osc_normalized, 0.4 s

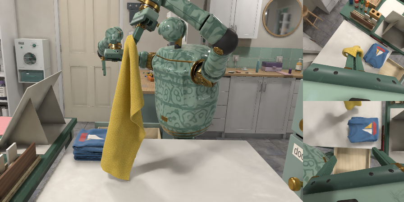R 411 -70 1127, 14 45 -88, 97 -25 2, 110. L 531 328 1293, 50 9 -86, -9 -98 -15, 3. Base. Camera 944 1131 1346, -51 -82 -26, -85 52 3

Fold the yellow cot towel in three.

[0.000, 0.000, 0.000, 0.000, 0.000, 0.000, -1.00, 0.000, 0.000, 0.000, 0.000, 0.000, 0.000, 0.91, 0.000, 0.000, 0.000]
